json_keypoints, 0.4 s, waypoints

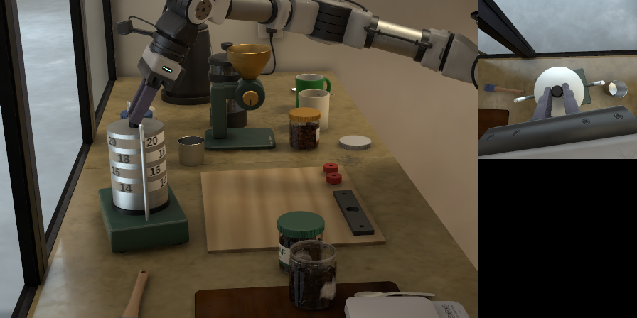R 923 268 224, 45 18 -87, 39 -92 1, 21. Base. Camera 575 1525 620, 12 -93 -35, -99 -12 -2
{"arm": {"points": [869.0, 246.0, 328.9, 915.5, 287.1, 224.1, 931.5, 249.2, 224.5]}, "base": [0.0, 0.0, 0.000]}

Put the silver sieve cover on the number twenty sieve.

{"arm": {"points": [869.0, 246.5, 328.5, 911.3, 297.6, 223.5, 935.8, 238.4, 224.1]}, "base": [-0.3, -0.3, 0.000]}
